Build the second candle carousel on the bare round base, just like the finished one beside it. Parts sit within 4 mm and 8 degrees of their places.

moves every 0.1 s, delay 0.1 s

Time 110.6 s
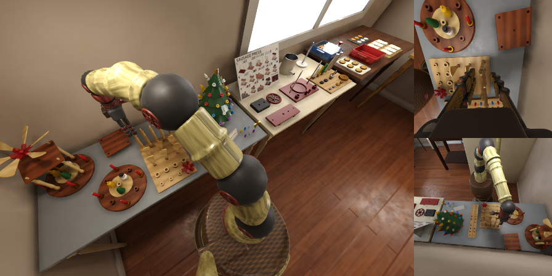C557 R403655361502600500448501585039e483552302

R502517496502500501500
R503524497502500500500
R502527500
R501528500
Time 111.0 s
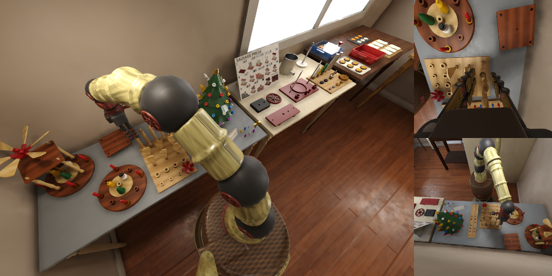C557 R403662360501600503447498585039e482553301

R502526501
R502517500
R502510500
hold
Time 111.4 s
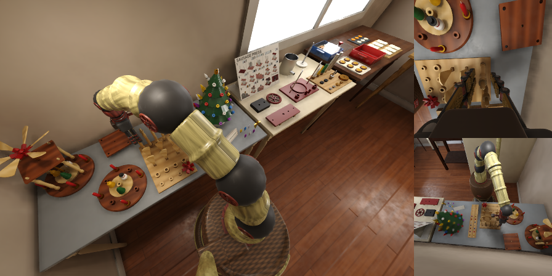C557 R404673360502600503447498585039e480556303

R501500499
hold
R501498499500500500460
hold
hold
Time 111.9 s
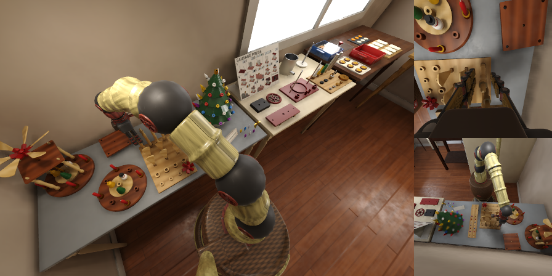C557 R403674360501600503447498585039e479557303

hold
hold
hold
hold
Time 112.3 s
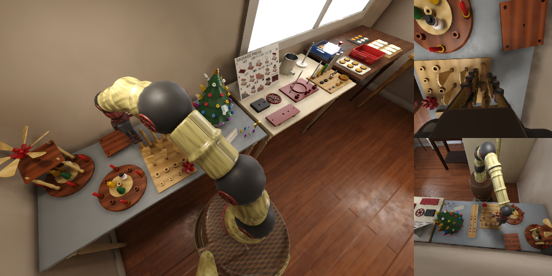C557 R403674360502600503447498585017e479557303

hold
hold
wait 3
R501494500
R501488499
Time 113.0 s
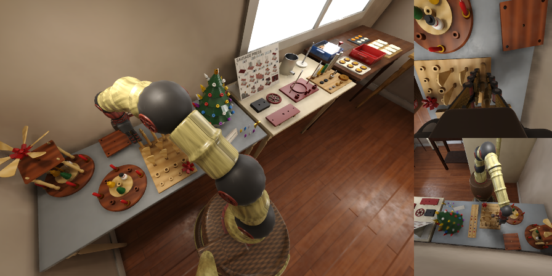C557 R403674360502600503447498585015e479557303

R501479499
R502471498
R500463495
R498459489
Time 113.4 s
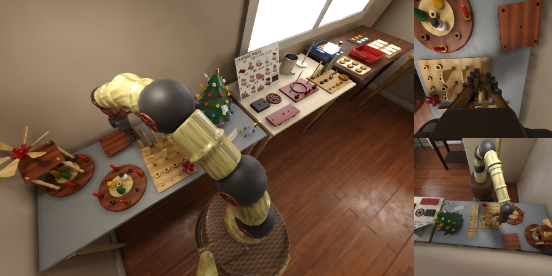C557 R403668360501600503447498585015e481554302

R494462479
R492470469499500500500
R488480457
R485486448
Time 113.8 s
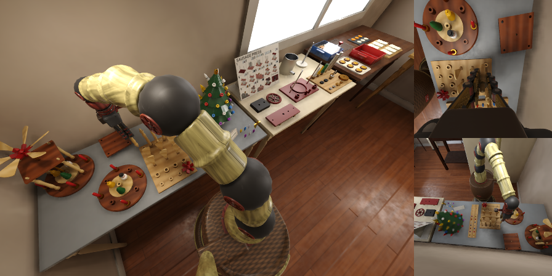C557 R401653353501600503447498585015e484549296

R483491442499500500500
R482492440498500500500
R483494440
R482494441
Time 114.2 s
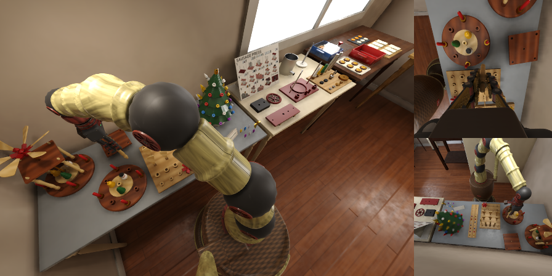C557 R395650334502600503447498585015e483546287

R482493441498500501500
R482493440
R483494441
R484497443499500500500
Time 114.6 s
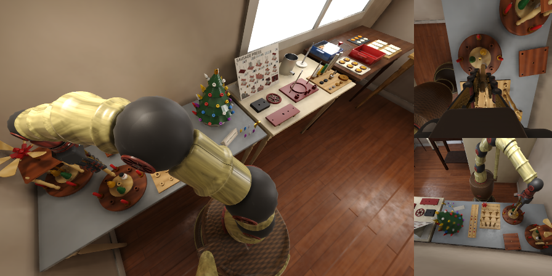C557 R386648307501600501447500585015e481545278

R486506451498500500500
R489515461
R493526474
R496531484
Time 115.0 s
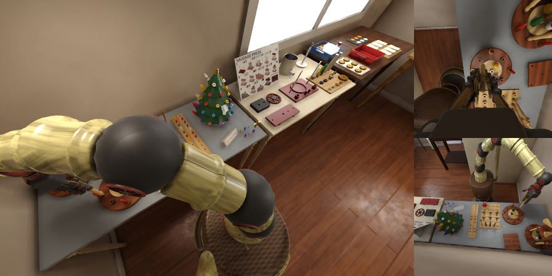C557 R380649289502600501447500585015e477547272

R499531492
R501526497
R502517499
R501509500
